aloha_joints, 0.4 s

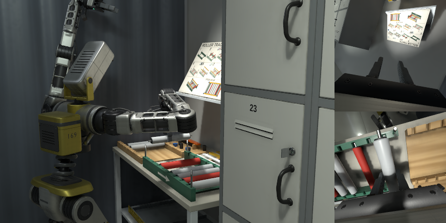R joints 94 65 -76 122 -79 104 -97, 356 -256 139, 0 1 -100, 43 91 1, 31. L joints 168 -6 129 17 112 102 163, 312 43 757, 40 -87 -28, 88 45 -13, 41. Torso joints 356. Camera -980 -1346 551, 76 62 -16, 63 -78 -1
[2.926, -0.113, 2.248, 0.304, 1.947, 1.780, 2.847, 0.37, 1.644, 1.136, -1.332, 2.126, -1.378, 1.807, -1.685, 0.28, 0.356]

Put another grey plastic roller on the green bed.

[2.927, -0.115, 2.248, 0.308, 1.946, 1.781, 2.845, 0.37, 1.544, 1.507, -1.328, 2.222, -1.438, 1.743, -1.975, 0.00, 0.356]
